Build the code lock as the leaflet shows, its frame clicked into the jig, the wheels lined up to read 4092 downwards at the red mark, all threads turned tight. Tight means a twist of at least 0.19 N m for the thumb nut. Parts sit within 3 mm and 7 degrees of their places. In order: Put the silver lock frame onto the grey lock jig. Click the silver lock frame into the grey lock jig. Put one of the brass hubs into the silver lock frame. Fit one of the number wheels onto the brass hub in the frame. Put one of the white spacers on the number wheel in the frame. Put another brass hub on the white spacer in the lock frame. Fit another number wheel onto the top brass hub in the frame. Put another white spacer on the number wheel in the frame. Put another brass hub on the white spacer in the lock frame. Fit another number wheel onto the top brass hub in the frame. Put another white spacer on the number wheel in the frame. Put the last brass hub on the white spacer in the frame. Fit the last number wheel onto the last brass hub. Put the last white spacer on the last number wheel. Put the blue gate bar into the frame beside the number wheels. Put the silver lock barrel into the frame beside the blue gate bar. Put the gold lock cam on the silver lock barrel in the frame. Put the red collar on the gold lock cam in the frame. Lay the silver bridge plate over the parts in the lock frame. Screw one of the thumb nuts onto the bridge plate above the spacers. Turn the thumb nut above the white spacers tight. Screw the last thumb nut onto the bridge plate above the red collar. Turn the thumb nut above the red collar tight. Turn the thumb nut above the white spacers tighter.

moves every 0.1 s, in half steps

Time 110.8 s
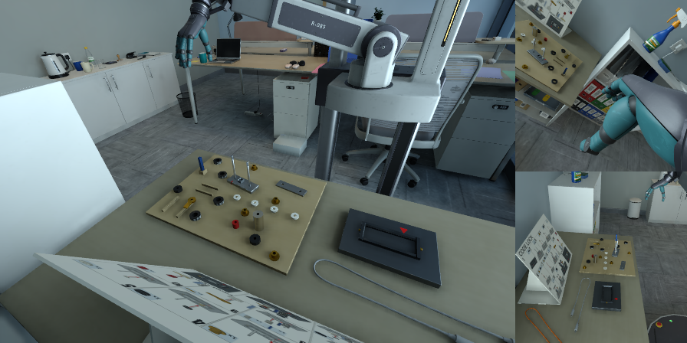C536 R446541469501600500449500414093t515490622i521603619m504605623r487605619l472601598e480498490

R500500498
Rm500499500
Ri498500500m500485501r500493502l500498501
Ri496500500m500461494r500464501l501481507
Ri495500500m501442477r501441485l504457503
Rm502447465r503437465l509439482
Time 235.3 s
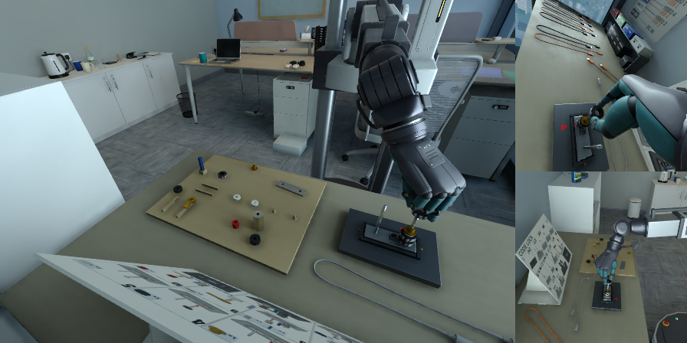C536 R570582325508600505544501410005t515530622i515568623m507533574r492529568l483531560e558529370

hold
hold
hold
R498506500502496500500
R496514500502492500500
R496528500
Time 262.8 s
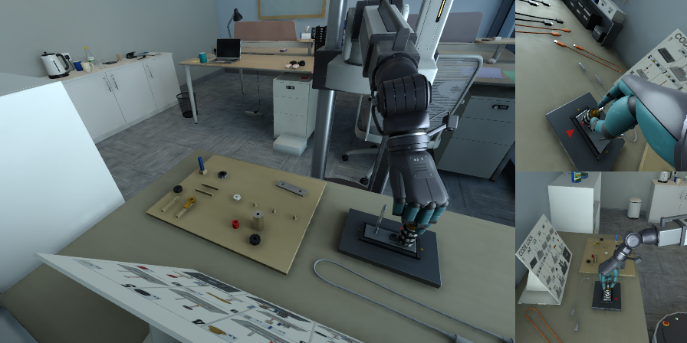C536 R570591326510600501497502400007t515529622i515567623m506535585r492532577l482531569e568536377

R498482500m500501502r500500501
R496464500t500496500i500503500m500501501l500501502
R492450503500502500500t500494500i500505500m500501501
R481446512500504500500
R446470534500510500500
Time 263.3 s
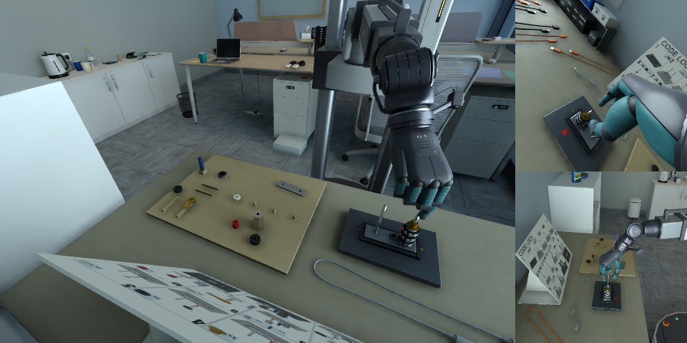C536 R567580328509600501494501400015t515523622i515571623m506536587r492532578l482532570e567528379

R414502555500516500500
R399518566500518500500
R393520570500520500500
R391520571500520500500
R391520569502522500500
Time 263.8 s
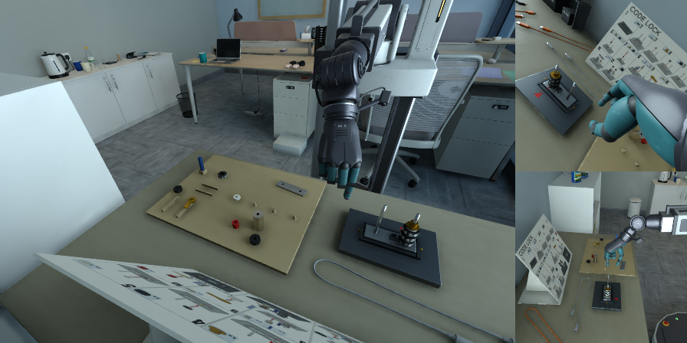C536 R539584346510599499477501403016t515523622i515572623m506536587r492532578l482532570e550530395

R391520569502522502500
R391520571500526502500
R391520571500532502500
R393520568502540502500
R393522570502550502500
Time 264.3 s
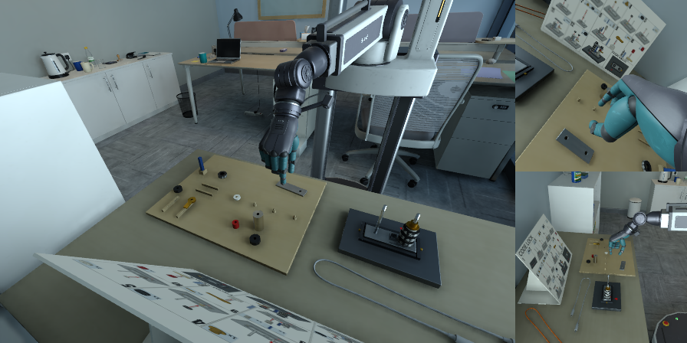C536 R510589365510599496448501415016t515523622i515572623m506536587r492532578l482532570e534534411

R393522570502558502500
R393520570502560502500
R393520568502562504500
R393520568502562504500
R395520568502560502500
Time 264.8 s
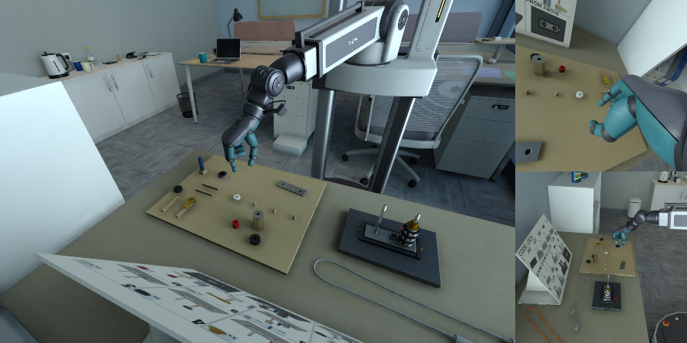C536 R481594385506599492410501456016t515523622i515572623m506536587r492532578l482532570e522539420

R402520562502556502500
R416520553502548504500
R446524532502532504500
R479526512502514502500
R494518502
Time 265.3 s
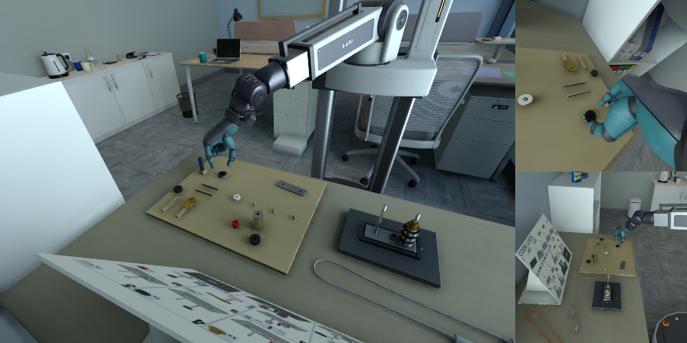C536 R467600395502600491401501484016t515523622i515572623m506536587r492532578l482532570e511544422

hold
hold
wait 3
R500502496
hold
hold
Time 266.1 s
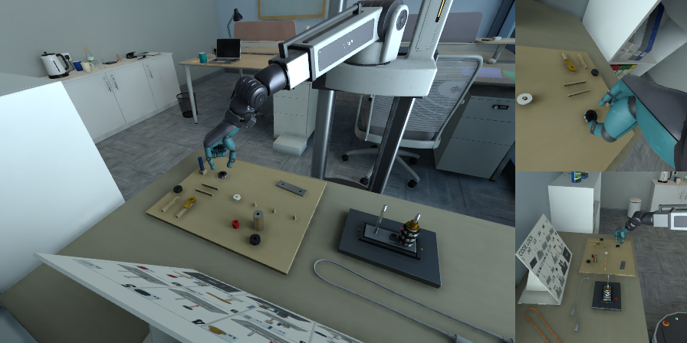C536 R467601394502600492401501484016t515523622i515572623m506536587r492532578l482532570e511545421

hold
R500514498500510500500
R500526498500518500500t500502500i500502500
R500530498500512500500t500505500i500498500
R500530498500504500500
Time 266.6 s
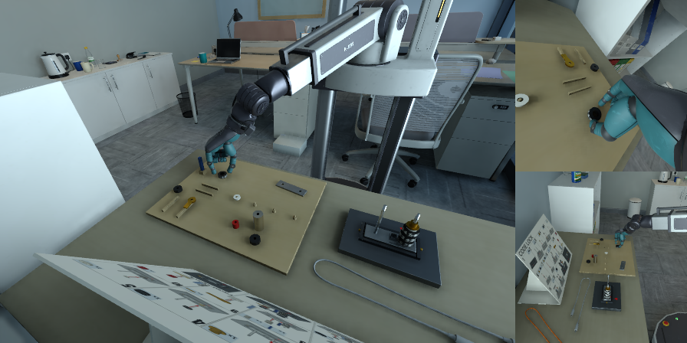C536 R467606394501600491400501493013t515526622i516571623m506536587r492532578l482532570e512548419

R500520498500502500500t500504500
Rt500504500i500498500
Ri499498500
R498502500
Rt500504500i500497500
